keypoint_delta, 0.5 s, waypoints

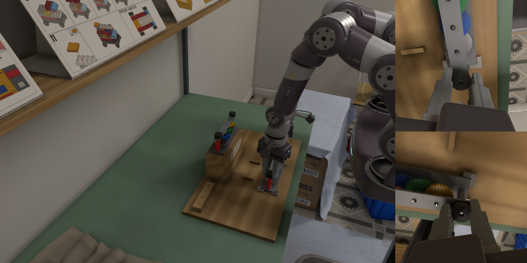R 299 692 969, 0 100 -1, 3 1 100, 25. L 237 692 825, 0 100 0, 75 0 -66, 25. Base. Camera 789, 0 54 84, 100 1 0

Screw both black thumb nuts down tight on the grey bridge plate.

R500500500483500538517499465 L500501500462500511540500490 B501500500
